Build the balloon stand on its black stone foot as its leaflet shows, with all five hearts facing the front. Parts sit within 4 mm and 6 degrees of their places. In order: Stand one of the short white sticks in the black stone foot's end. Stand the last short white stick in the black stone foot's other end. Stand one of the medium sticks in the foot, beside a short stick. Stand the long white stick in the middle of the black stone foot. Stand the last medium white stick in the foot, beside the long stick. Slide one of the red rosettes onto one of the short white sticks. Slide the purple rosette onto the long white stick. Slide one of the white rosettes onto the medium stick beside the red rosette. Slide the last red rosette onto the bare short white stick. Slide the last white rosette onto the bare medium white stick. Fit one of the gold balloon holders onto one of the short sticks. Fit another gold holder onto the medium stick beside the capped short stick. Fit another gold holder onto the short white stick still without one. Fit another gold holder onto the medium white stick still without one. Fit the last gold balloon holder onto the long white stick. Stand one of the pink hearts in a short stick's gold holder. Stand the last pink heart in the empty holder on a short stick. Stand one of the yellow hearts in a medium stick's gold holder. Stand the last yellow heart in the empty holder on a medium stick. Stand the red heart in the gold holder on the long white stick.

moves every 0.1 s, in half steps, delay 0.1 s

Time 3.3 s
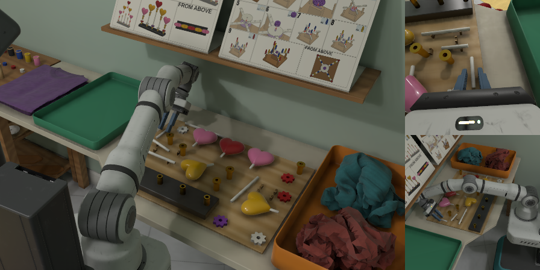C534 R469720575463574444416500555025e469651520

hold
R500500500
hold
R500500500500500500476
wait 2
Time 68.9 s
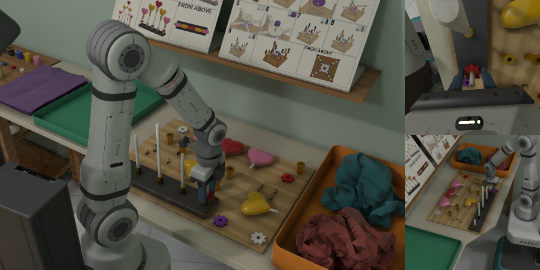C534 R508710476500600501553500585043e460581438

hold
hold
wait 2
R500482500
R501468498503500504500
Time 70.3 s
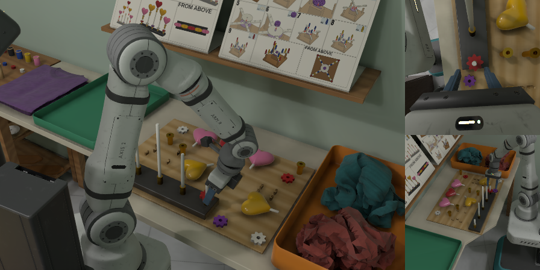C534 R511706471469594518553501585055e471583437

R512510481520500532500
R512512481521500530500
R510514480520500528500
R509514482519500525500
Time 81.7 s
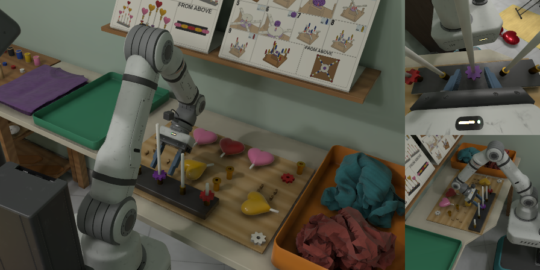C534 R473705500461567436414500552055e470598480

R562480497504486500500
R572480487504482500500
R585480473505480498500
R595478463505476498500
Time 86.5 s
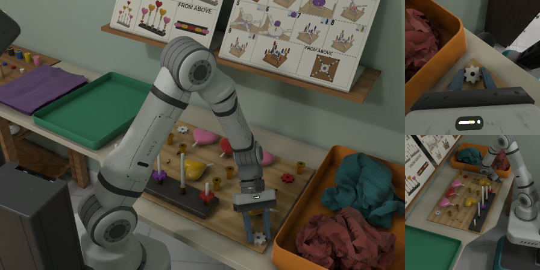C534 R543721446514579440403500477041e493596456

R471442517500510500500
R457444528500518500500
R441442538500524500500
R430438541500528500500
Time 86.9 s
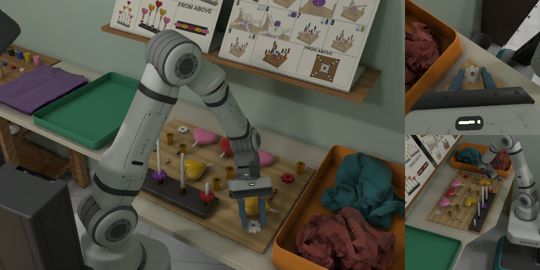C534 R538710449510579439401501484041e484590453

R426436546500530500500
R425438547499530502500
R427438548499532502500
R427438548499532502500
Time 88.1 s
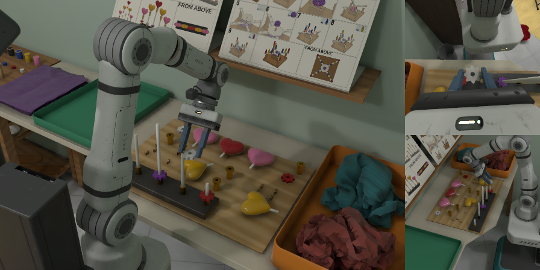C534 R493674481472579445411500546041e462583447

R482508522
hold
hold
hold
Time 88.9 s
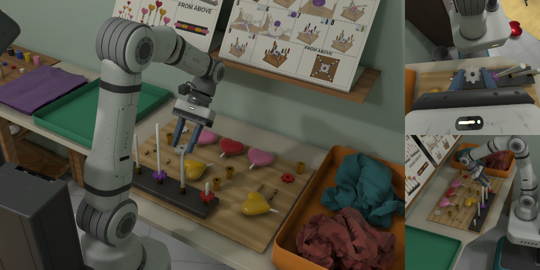C534 R489675486468579448415500553041e462583450

R500512500
R500512500
R500510500
R500510500
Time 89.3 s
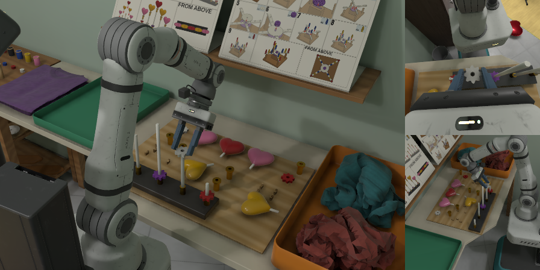C534 R489678486468579448415500553041e463584451

R500512500
R500510500
R500506500
R500504500
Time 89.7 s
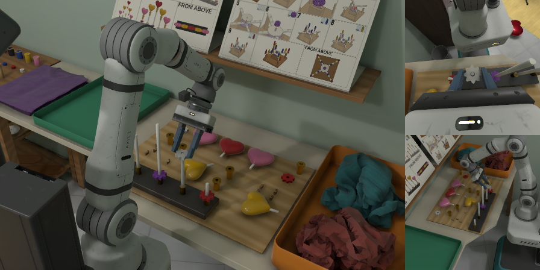C534 R489680486468579448415500553041e464584452

R500504500
R500504500
hold
hold
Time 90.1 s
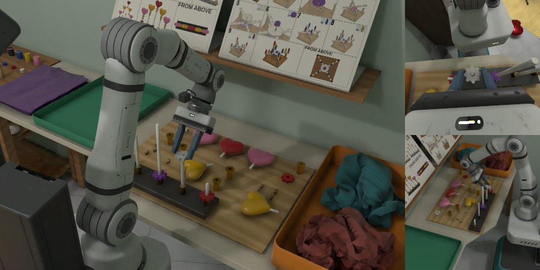C534 R489681486468579448415500553041e464584452

hold
R500528500
R500558500
R500568500
R500562500
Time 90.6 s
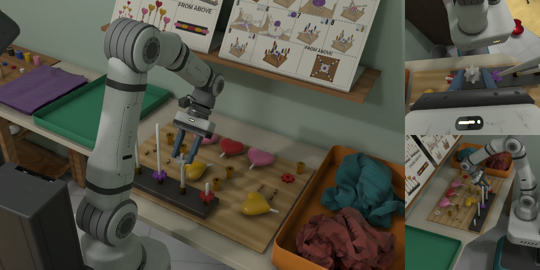C534 R489687486468579448415500553041e466585455

R501556498
R500552500
R500546500
R500542500
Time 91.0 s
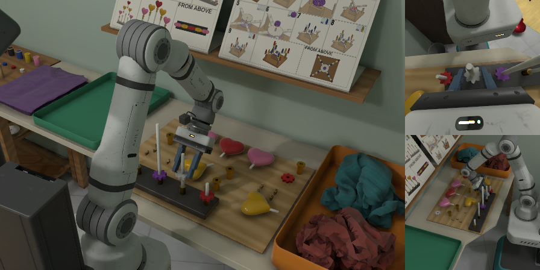C534 R489700486468579448415500553041e470589462

R500536500
R500530500
R500518500
hold
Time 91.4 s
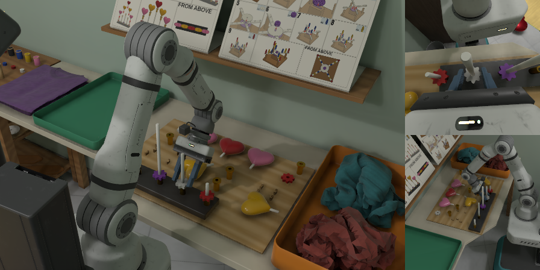C534 R489707486468579448415500553041e473591466

hold
hold
R500500500500500500514
hold
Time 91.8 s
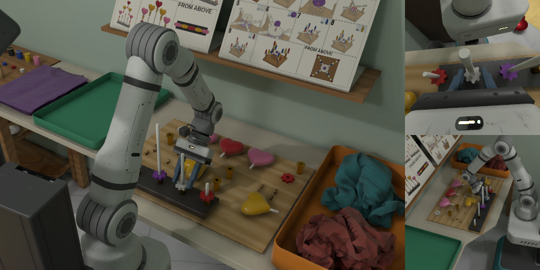C534 R489709486468579448415500553041e474592467

hold
hold
hold
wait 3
R507486508
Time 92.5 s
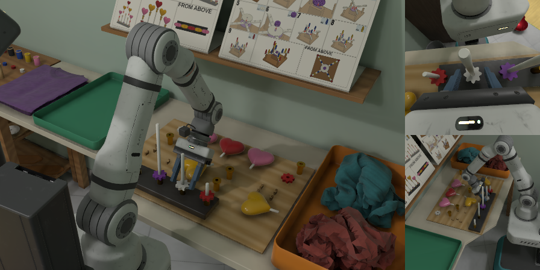C534 R489709486468579448415500553055e474592467

R514476516501500498500
R532478521504502496500
R549488522508506493500
R572496522512512490500
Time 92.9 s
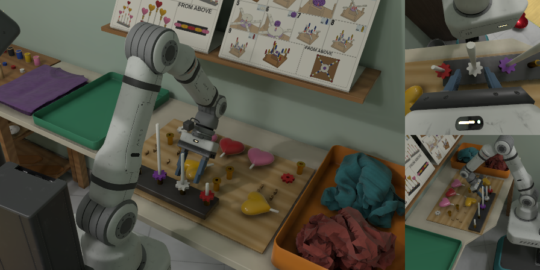C534 R494705490469581450416501554055e474591466

R587500523514514485500
R597504524517516484500
R599506525518516482500
R601510526518516482500
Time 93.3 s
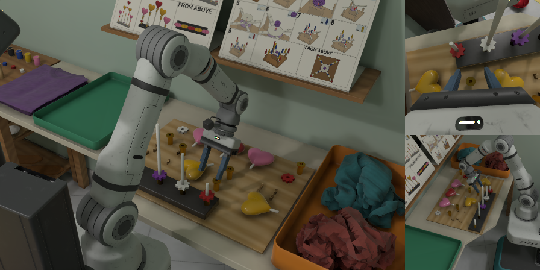C534 R513705495473589463422503563055e480593464

R601510526516516481500
R602514524516516481500
R602516524518516482500
R601518526518516482500
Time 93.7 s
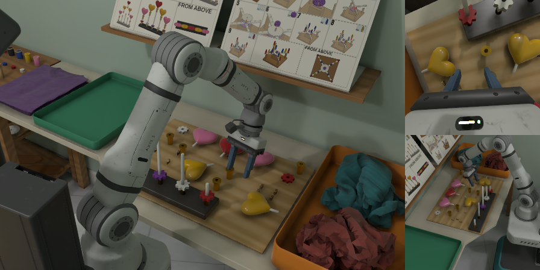C534 R534707500481595477431504572055e488596464

R600518528515514483500
R600520528515514483500
R597520529515516483500
R589518527514514485500
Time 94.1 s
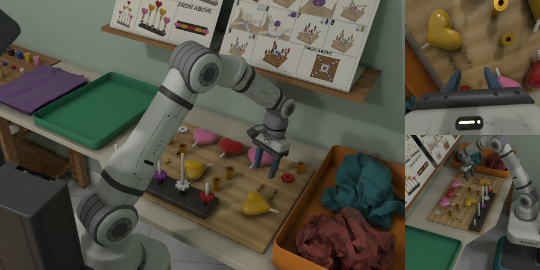C534 R553711505489599488439503579055e497602465

R581516525513512487500
R570512522511510487500
R556510517510508489500
R531506509505506494500
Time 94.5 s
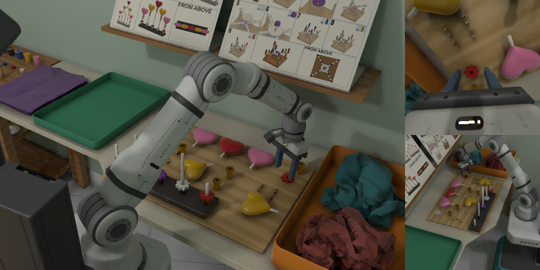C534 R572714510499600498447501585055e505608467

R510502503
hold
hold
R500512500
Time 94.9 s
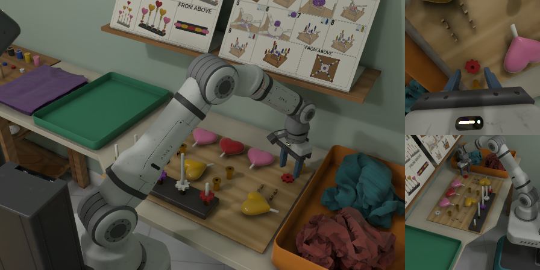C534 R575715511500600500449500586055e507610467

R500526500
R498532499
R498528499
R500520500
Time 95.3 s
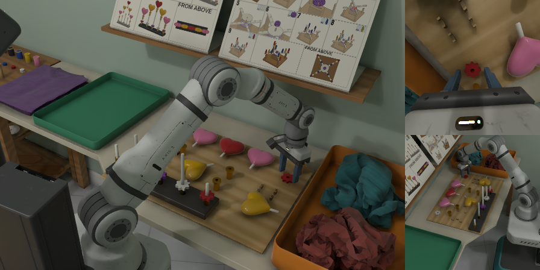C534 R575720511500600500449500586055e508612468

R500514500
hold
hold
hold
R500500500500500500460
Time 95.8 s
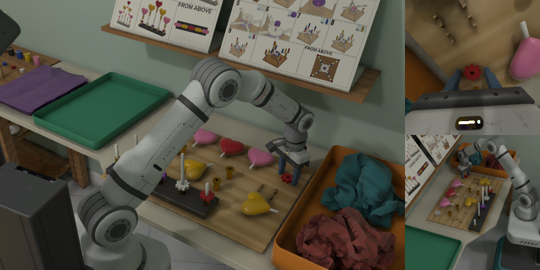C534 R575722511500600500449500586055e509613469

R500500500500500500460
R500500500500500500460
R500498500500500500460
R500498500500500500460
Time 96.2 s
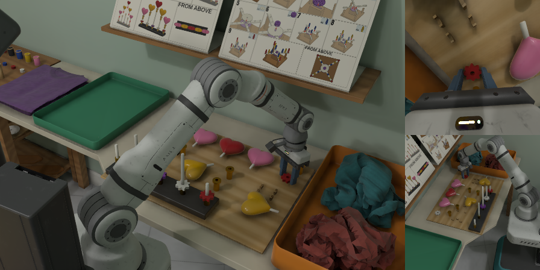C534 R575722511500600500449500586041e509613469

R500500500500500500490
R500500500500500500490
R500500500500500500490
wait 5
R493476501
R481456502
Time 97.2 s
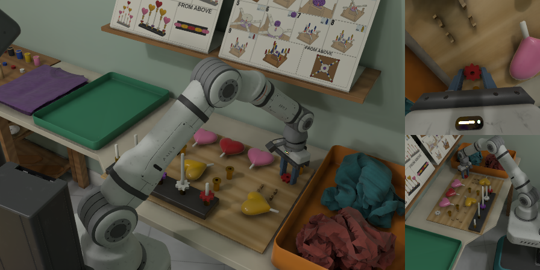C534 R574722511500600500449500586041e509613469

R455452504500502500500
R429462507500504500500
R410466511500506500500
R397468513499508502500
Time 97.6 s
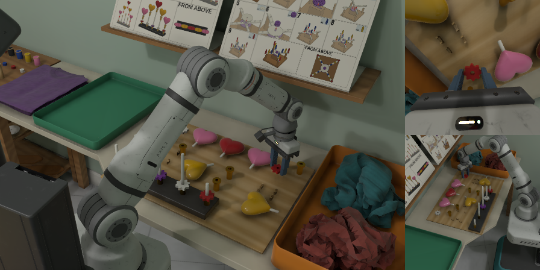C534 R563713513501600500451501587041e501605467

R394472514499508502500
R394474516497506501500
R395472517497506501500
R395474517499506502500
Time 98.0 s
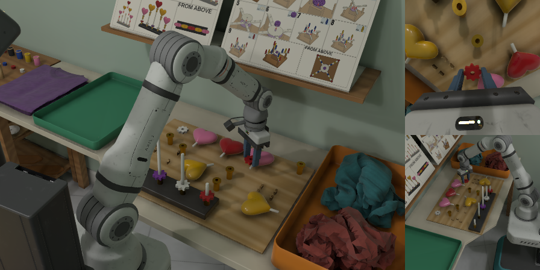C534 R541707516501600499455501590041e487596464

R394476516499506502500
R394476516499508502500
R394476516499508502500
R395476517500506500500
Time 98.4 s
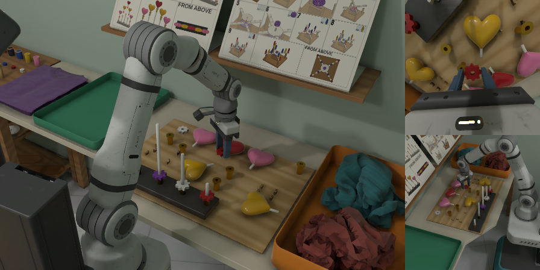C534 R521702519501600498460502591041e474589461

R394478516500506500500
R394478516499506502500
R394478516501508503500
R392480515501508503500
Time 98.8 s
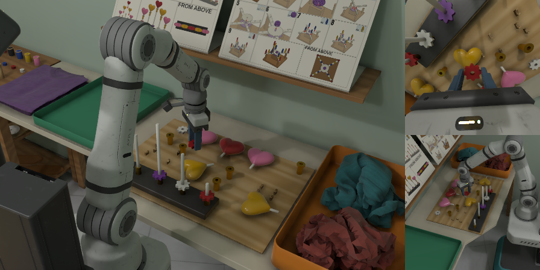C534 R495697523501600498465502594041e462585457

R391482512500506500500
R392482511500506500500
R391482508501506503500
R392484506501506503500
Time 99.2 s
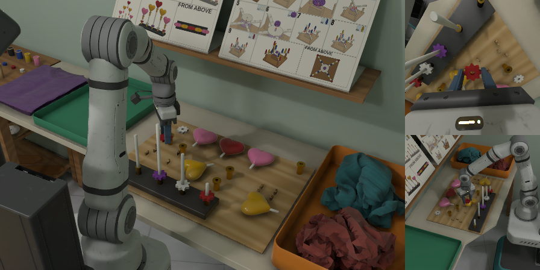C534 R472693526501600499470502595041e454583452

R393488500502508501500
R392490493502508501500
R399494487501506503500
R411502482501506503500
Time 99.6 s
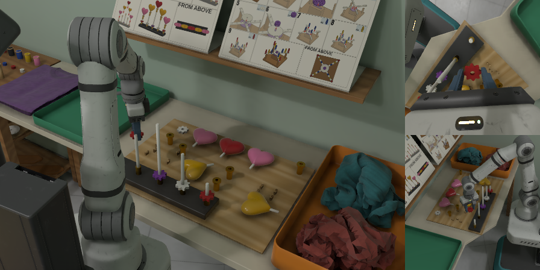C534 R449691525501600500475500597041e448582448

R430514483
R449520486502502501500
R475516492
R492506498
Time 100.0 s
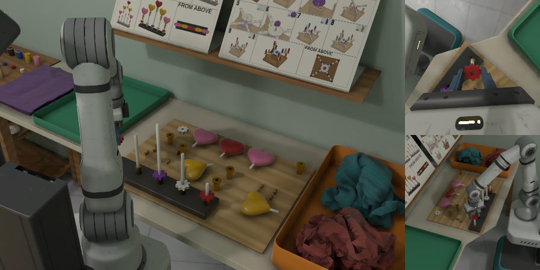C534 R436694522501600501477500597041e445581446

hold
hold
R500502500
R498506499
R496510500
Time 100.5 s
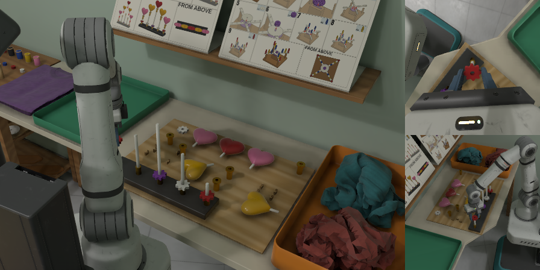C534 R435694522500600501477499597041e444581446

R496510500
R500510500
R500510500
R500512500
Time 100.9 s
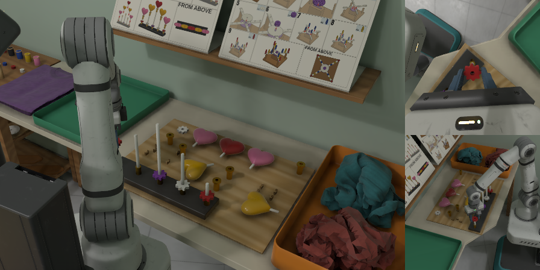C534 R435696522500600501477499597041e444582448

R500512500
R500500500
hold
hold
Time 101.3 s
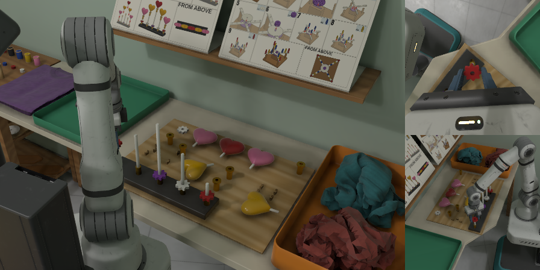C534 R435697522500600501477499597041e444582448

R501500498
hold
hold
R500490500
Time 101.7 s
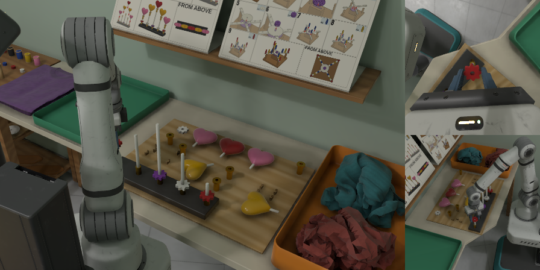C534 R435697522500600501477499597041e444582448

R500482500
R500486500
hold
hold
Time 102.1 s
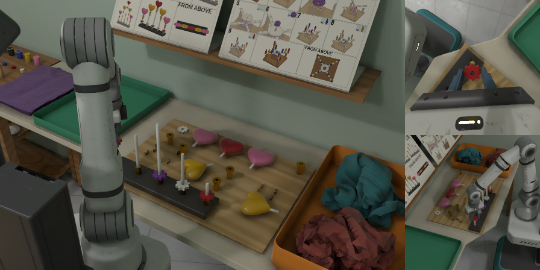C534 R435695522500600501477499597041e444581447

hold
hold
R500504500
R501508498501500498500
R501508498
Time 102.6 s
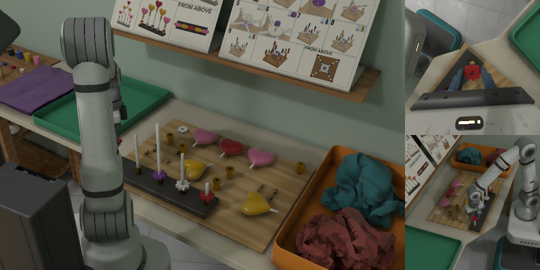C534 R435695522500600501477499597041e444581447

R500504500
R500506500
R500510500
R500512500
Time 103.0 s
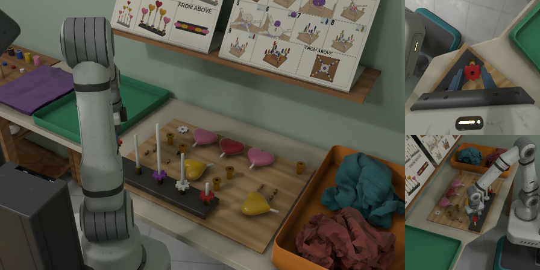C534 R435697522501600501477499597041e444582448

R500512500
R500500500
hold
hold
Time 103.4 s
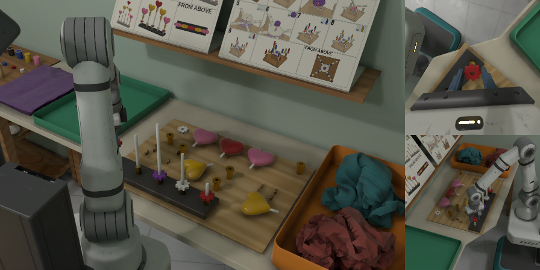C534 R435697522501600501477499597041e444582448

hold
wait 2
R500490500
R500482500
R500486500
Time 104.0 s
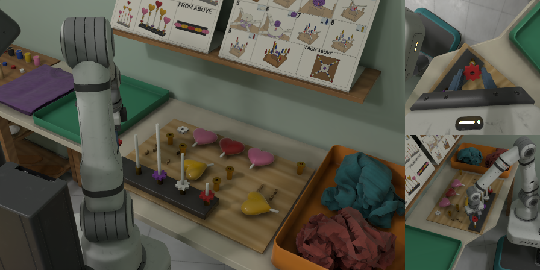C534 R435696522501600501477499597041e444582448

hold
hold
R500498500
R500500500
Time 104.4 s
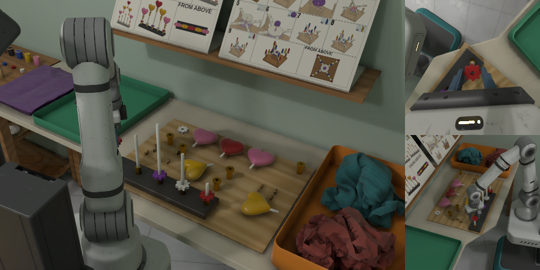C534 R435695522501600501477499597041e444581447

R500504500499500502500
R503508499498500504500
R503508499
R500506500
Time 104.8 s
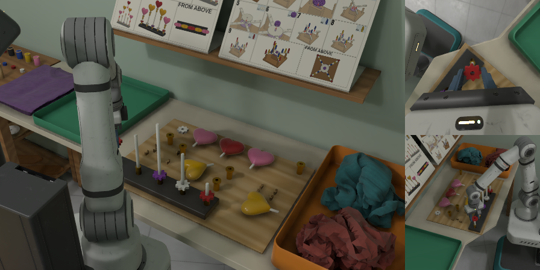C534 R435695522500600500477500597041e444581447

R500506500
R500508500
R500510500
R500512500
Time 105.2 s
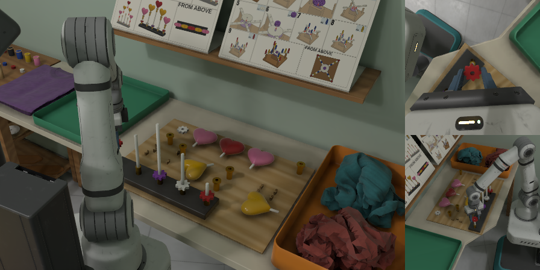C534 R435697522499600500477500597041e444582448

R500510500
R500506500
R500504500
R500504500
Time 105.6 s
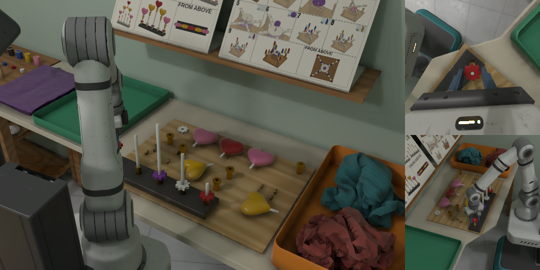C534 R435699522499600500477500597041e444582450

R500504500
hold
hold
hold
R500516500
